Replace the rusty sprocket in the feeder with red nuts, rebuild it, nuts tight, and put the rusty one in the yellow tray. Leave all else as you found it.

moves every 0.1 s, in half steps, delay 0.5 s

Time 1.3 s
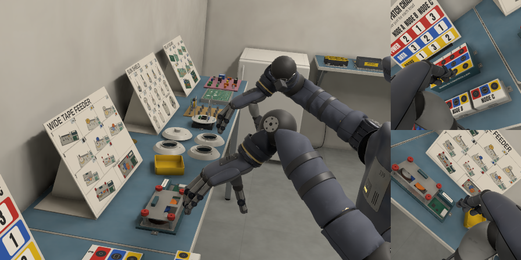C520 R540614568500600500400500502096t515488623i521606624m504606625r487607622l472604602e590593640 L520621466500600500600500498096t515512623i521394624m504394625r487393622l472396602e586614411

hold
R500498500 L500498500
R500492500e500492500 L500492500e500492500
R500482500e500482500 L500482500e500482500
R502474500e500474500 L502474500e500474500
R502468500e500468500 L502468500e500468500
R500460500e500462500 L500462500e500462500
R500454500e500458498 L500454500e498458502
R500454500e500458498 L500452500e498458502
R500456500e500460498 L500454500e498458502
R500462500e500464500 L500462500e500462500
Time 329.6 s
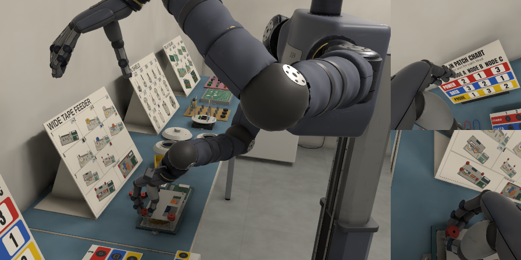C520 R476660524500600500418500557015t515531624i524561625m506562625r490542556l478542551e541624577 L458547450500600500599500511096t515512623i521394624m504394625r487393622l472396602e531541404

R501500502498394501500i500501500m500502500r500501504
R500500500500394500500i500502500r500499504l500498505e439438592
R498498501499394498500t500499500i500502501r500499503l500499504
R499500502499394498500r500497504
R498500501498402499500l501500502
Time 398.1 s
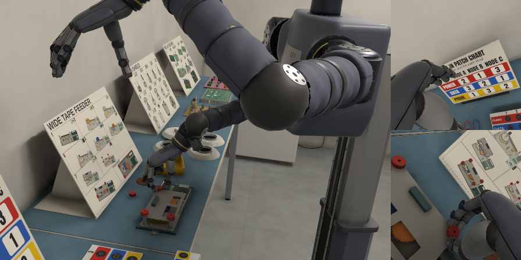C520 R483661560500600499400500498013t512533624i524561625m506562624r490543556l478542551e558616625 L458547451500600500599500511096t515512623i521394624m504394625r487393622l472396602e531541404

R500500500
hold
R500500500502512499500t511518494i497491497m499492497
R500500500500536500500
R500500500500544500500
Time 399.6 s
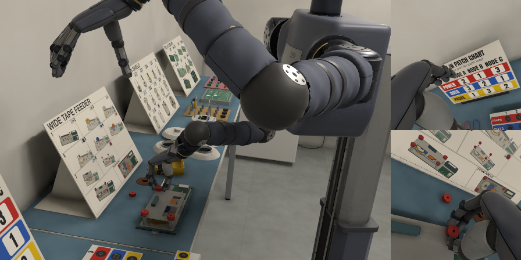C520 R483661560500600500412500547013t512534624i524562625m506561624r490543556l478542551e562625605 L458547451500600500599500511096t515512623i521394624m504394625r487393622l472396602e531541404

hold
hold
Rt508514496i498493498m500494498
R498498501t503505499i499498499m500498499
Rt500499500i500501500m500501500
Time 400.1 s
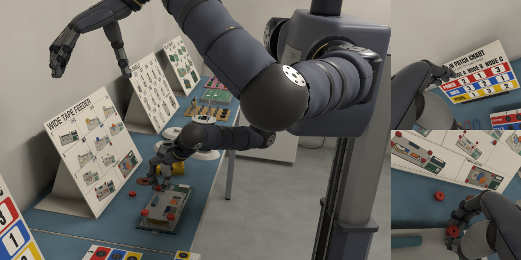C520 R483661560500600500425500566013t515534624i524562625m506562624r490543556l478542551e561626598 L458547450500600500599500511096t515512623i521394624m504394625r487393622l472396602e530541404

R501496502498498501500t500498500i500502500m500502500
R500488500498486501500t501497500i500504500m500503500
R498482501500470500500t501497500i500504500m500504500
R490478503500444500500t501495500i500504500r500498504l501498502
R481476505499418498500r500499503l500499503e475464603
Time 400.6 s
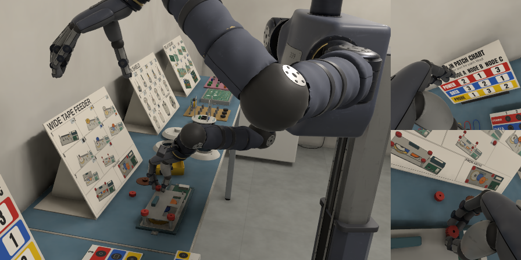C520 R483660560500600501425500566015t514532624i523562625m506563625r490543556l478542551e561626597 L458547450500600500599500511096t515512623i521394624m504394625r487393622l472396602e530541404

R463482508500400500500m500502501r500498507l501498506e454444623
R448492513500392500500r500500504l500499503
R439500513499394498500r500500504l501498503
R437500514498400499500r500500502l501499503
R445506511496410501500r500500502
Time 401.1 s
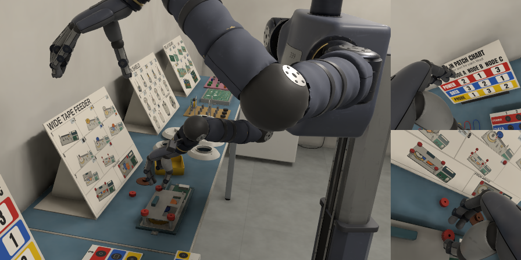C520 R481656560500600500405500530026t515526624i524568625m506567625r490542558l478541553e559622612 L458547450500600500599500511096t515512623i521394624m504394625r487393622l472396602e531541404

R462518511496420501500r500500502e431432536
R476528509498426501500e438450516
R483532507498426501500r500499501e449474496
R492532502498426501500r500499501e459492478
R498520501498450501500
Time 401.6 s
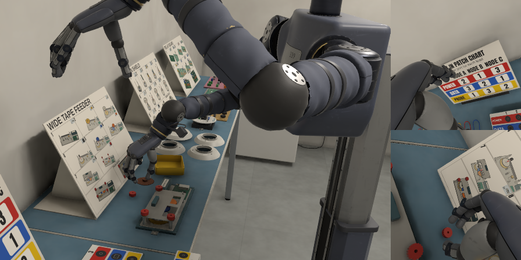C520 R466656563501600501421501439028t515526624i523568625m506568626r490541564l479539558e539602637 L457547451500600500599500511096t515512623i521394624m504394625r487393622l472396602e531541404

R501508498498480501500
R502502499
hold
hold
hold
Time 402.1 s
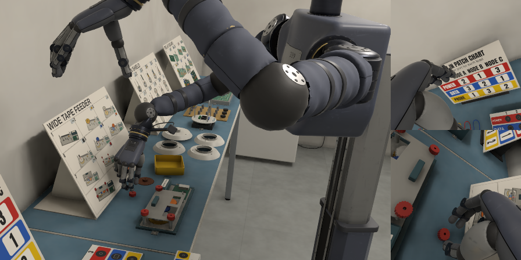C520 R462663565500600500472500404028t515526624i523568625m506568626r490540566l479539559e527595635 L457547451500600500599500511096t515512623i521394624m504394625r487393622l472396602e531541404

hold
R501500502
R501500502
hold
hold
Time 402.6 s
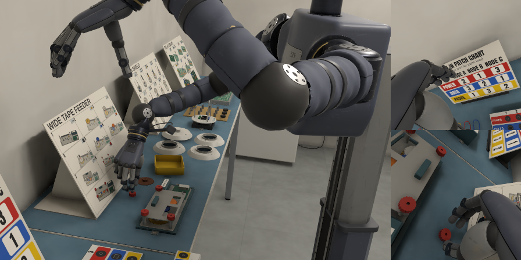C520 R462663565500600500474500403028t515526624i523568625m506568626r490540566l479539559e526596635 L458547451500600500599500511096t515512623i521394624m504394625r487393622l472396602e531541404

R500504500
R501508498
R501514498
R502520499
R500522500
R500522500
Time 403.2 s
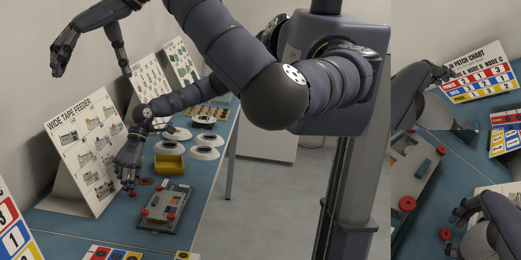C520 R462663565500600500474500404028t515526624i523568625m506568626r490540566l479539559e527596635 L458547451500600500599500511096t515512623i521394624m504394625r487393622l472396602e531541404

hold
R500504500
hold
hold
Rt500504500i500497500m500495500
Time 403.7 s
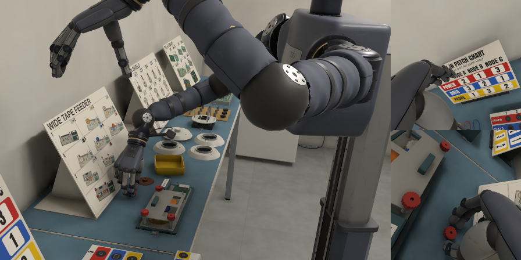C520 R462668565500600500474500403028t515526624i523568625m506568626r490540566l479539559e527598633 L458547450500600500599500511096t515512623i521394624m504394625r487393622l472396602e531541404

Rt500505500i500496500
Rm500494500
Rt500506500i500496501m500496500
Rt500506500i500496501m500497500
Rt500503499i501500500
R499500498500498500500t500512497i499495498m500495498r500500499
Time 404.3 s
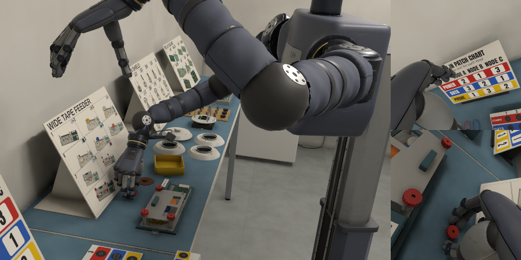C520 R462669565500600500474500404024t515526625i524566625m506565626r490540566l479539559e527598633 L458547451500600500599500511096t515512623i521394624m504394625r487393622l472396602e531541404

R499494498500492500500t500512497m500493498r500500497l500500497
R499484498500480500500t501513496i499494498m500492497l501500497
R500474500500462500500t502518494i499491497m500490496r500500497
R500466500500444500500t501515496i499493498m500492497r500500497l501501497
R500454500500430500500t501511497m499493497
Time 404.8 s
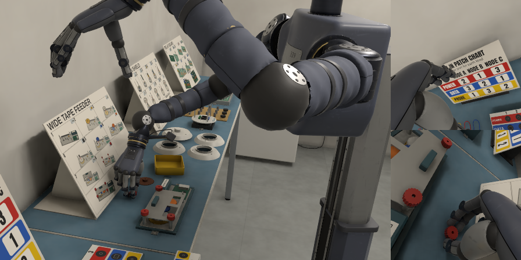C520 R462669565500600500474500403016t515530624i524562625m506561626r490540566l479539559e527598633 L458547451500600500599500511096t515512623i521394624m504394625r487393622l472396602e531541404

R504446499500422500500t501512497r500500497
R527454492499416498500r500500497l500500498
R552470487501410498500t501512497i499494499
R570484484502408499500t501511497i499495499m500494498r500501497l500501498
R579494484500408500500t500510497i499496499m500495498e477494477
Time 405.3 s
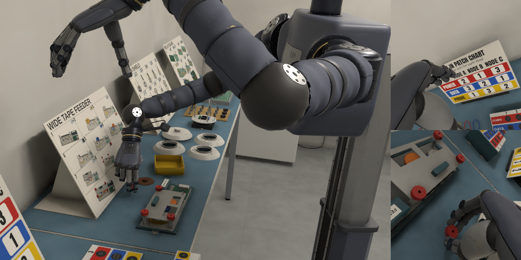C520 R462661565499600500516500401014t515532624i524562625m507559625r490540561l479539555e519595629 L458547451500600500599500511096t515512623i521394624m504394625r487393622l472396602e531541404

R581500483500408500500t500508498m500496499l500501499
R578500482502408499500t500506499i500497499r499502500l500501500
R576502481502410499500t500505499i500498499m501497499r499501501l500500501
R570502482502416499500t500504499r500500502l500500502e477494471
R559500487502424499500m500498499r500499503l500499503e464472475
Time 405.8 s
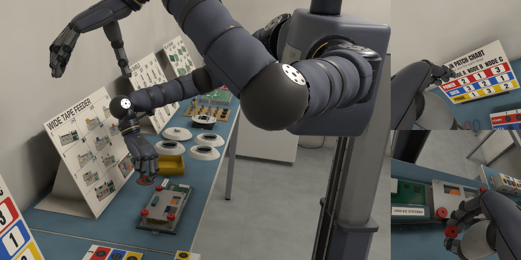C520 R477654561499600500584500446014t515531625i524562626m506559626r490541557l479540552e510592623 L458547450500600500599500511096t515512623i521394624m504394625r487393622l472396602e531541404

R545498491501432498500t500504499i500499500r500499503e457460473
R535500492499448498500r500500503l501499503e466466474
R526502495499464498500t500505499i500498500m500497499e480484481
R514502498500482500500m500497498l501500501
R504500501500494500500
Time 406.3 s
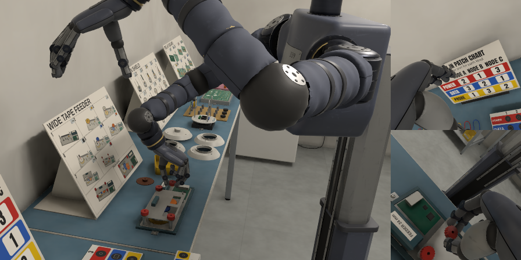C520 R496654557499600500597501525016t515530625i524562625m507559626r490541559l478540553e504589616 L458547450500600500599500511096t515512623i521394624m504394625r487393622l472396602e531541404

hold
R500500500t500504499m500498499
Rt500505499
Rm500497499
Ri499498499
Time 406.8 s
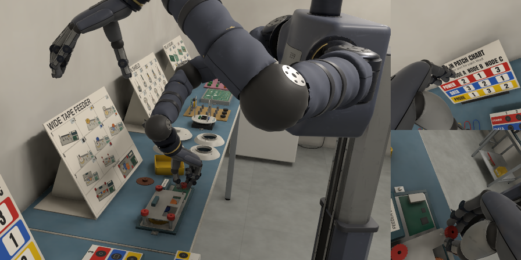C520 R502654556500600500585501553015t515530625i524562626m506559625r490541562l479540556e499585612 L458547450500600500599500511096t515512623i521394624m504394625r487393622l472396602e530541404

R501498498
hold
Rt501506498r500500499
Rl500500499
hold
R499502502t500508498i500496499m500496498r500500498
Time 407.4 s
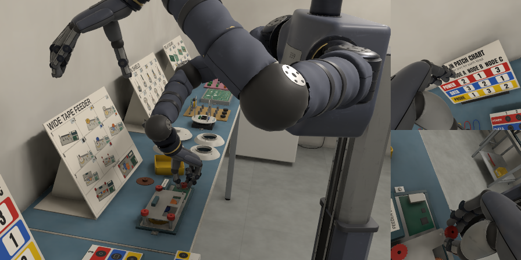C520 R502654556500600500585500553015t515530625i524562625m506559625r490541562l479540556e499585612 L458547450500600500599500511096t515512623i521394624m504394625r487393622l472396602e530541404

R499504504t500510498i499495499m500494498r500501497l500501498
R500506506t500511497i499494498
R500508506r500501497l500501498
R499512504t500510498i499495499l500501498
R501516502t501509498i499496499m500496498r499501498
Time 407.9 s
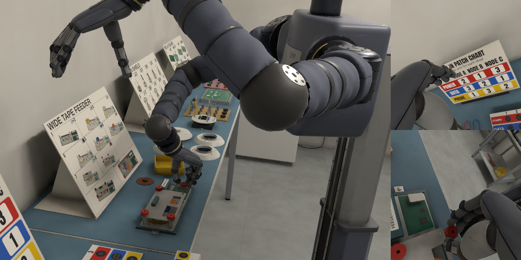C520 R502654555500600500585500553015t516531624i524562625m506559625r490541561l479540555e499585612 L458547450500600500599500511096t515512623i521394624m504394625r487393622l472396602e530541404

R500518500t501508498
R499520498t501507498i500497499
R499516498t500505499i500498499m500497499r500499501l501499501
Rr500499502l501499502
Rr500499503
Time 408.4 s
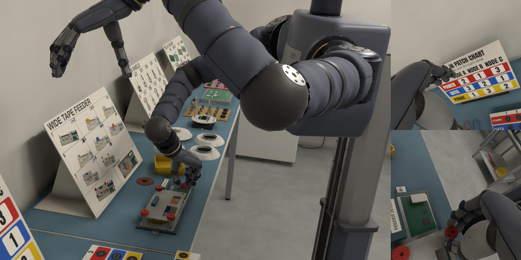C520 R501657557500600500585500553014t515531625i524561625m506559625r490542557l478541552e500586612 L458547451500600500599500511096t515512623i521394624m504394625r487393622l472396602e530541404

Rl500500502
hold
hold
R500500500500502500500
R499500502500508500500
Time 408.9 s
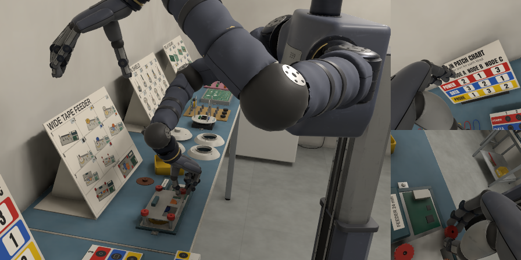C520 R501660557500600500585500553015t516530625i524562625m506559625r490542559l479541553e500587611 L458547451500600500599500511096t515512623i521394624m504394625r487393622l472396602e530541404

R499502502500518500500
R498502501500538500500
R497500503500562500500
R497500503500584500500
R499502502500600500500t502506498e541502563
R499502502500606500500
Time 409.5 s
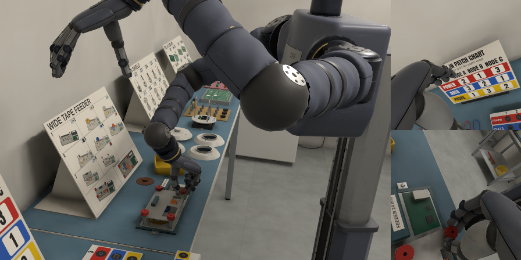C520 R501660557500600500587500549015t515530625i524562625m506559625r490542560l478541554e501588612 L458547450500600500599500511096t515512623i521394624m504394625r487393622l472396602e530541404

R499500502500608500500
R501500504500610500500t503508498i499496499m499494497r500500499l501500499
R501502504498612501500t503512497i499494499m499492497r500500498l501500498
R501500504499610502500t504514496i499494498m499491496r500501497e567478568
R503500503501606502500t503515496i499493498l500501498
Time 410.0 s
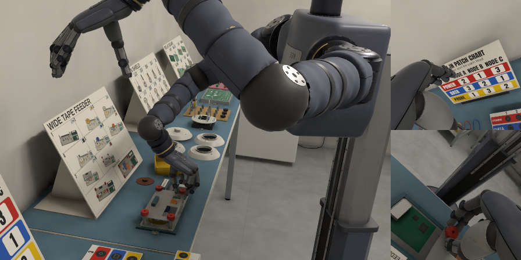C520 R501660557500600500598500479015t514531625i524561625m507560626r490542560l478541554e510589626 L458547450500600500599500511096t515512623i521394624m504394625r487393622l472396602e531541404

R504500501498600501500t503513497i499494498m500492497r500501498e578506542
R504500501498592501500t503512497m500493497l500501499e594536525
R504500501500588500500t503511498i499495499m500494498e592542509
R504500499500588500500t503509498i499496499m500495498
R504502499501590502500t503507498i499497499
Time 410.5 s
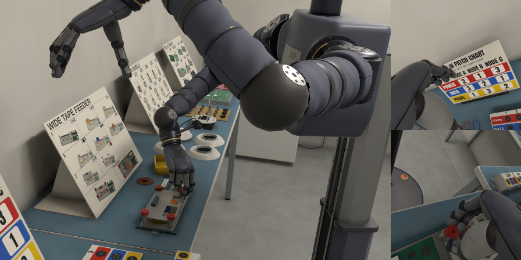C520 R501660557500600501532501405013t515532624i524561625m506559625r490542558l479541553e528585645 L458547450500600500599500511096t515512623i521394624m504394625r487393622l472396602e531541404

R505502496501594502500t502506498i499498499m500496498r500500501e602576457
R503500497500602500500t502505499m500497499r500499502l501499502
R504500499500610500500r500499503
R503500497501612502500t502508498i500497499m500496498l501499502
R501500498502612501500t502509498m500495498r500500501e583578347
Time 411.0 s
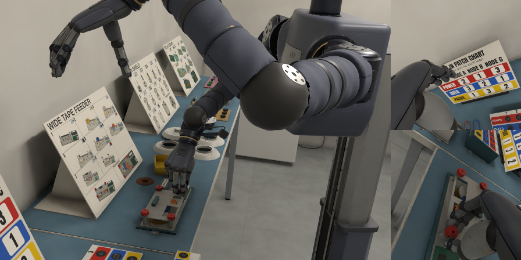C520 R501660557501600500449501414014t515531625i524561625m506559625r490543556l478542551e551596646 L458547451500600500599500511096t515512623i521394624m504394625r487393622l472396602e531541404

R501500498502612499500t502508498r500500499l500500499
R501500498502612499500e509544364
R501500496502610499500e478530379
R499500496502590499500
R501498496502546499500
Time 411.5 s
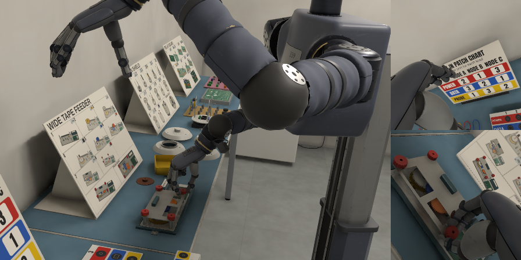C520 R501660557500600499400500496014t515531625i524561625m506559625r490542559l479541554e579619617 L458547451500600500599500511096t515512623i521394624m504394625r487393622l472396602e530541404

hold
R501500498500502500500
hold
hold
R499500498500498500500t501504499i499498500m500497499
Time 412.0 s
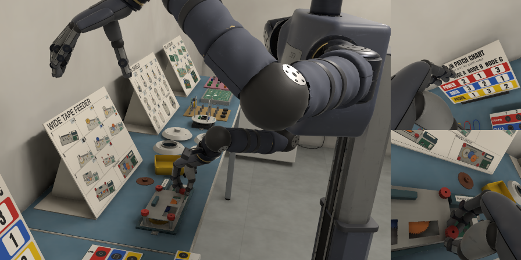C520 R501660557500600499436501577014t515531625i524561625m506559625r490542558l478541553e579626588 L457547450500600500599500511096t515512623i521394624m504394625r487393622l472396602e531541404

R499500498500492500500t500501500i500499500m500499500
R500500500500478500500t500499500i500501500m500501500
R500500500500460500500t500497500i500503500m500503500e498494559
R500500500500436500500t500496500i500504500m500504500
R498500501500416500500t500495500i500505500m500507500r500500502l500500501
